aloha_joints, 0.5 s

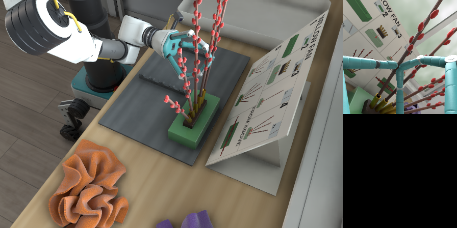R joints 59 45 -126 102 -46 -101 -161, 585 -247 187, 97 -23 9, -25 -87 42, 3, tips 0 -12 167, 4 3 167, -5 3 168. Torso joints 412. Camera 710 -836 788, -24 53 -81, 92 38 -2
[1.024, 0.788, -2.195, 1.785, -0.800, -1.761, -2.806, 0.02, 0.000, -0.012, 0.167, 0.004, 0.003, 0.167, -0.005, 0.003, 0.168, 0.412]

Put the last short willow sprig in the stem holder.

[0.988, 0.793, -2.175, 1.732, -0.819, -1.731, -2.772, 0.00, 0.000, -0.009, 0.166, 0.000, 0.000, 0.165, -0.001, 0.000, 0.165, 0.411]
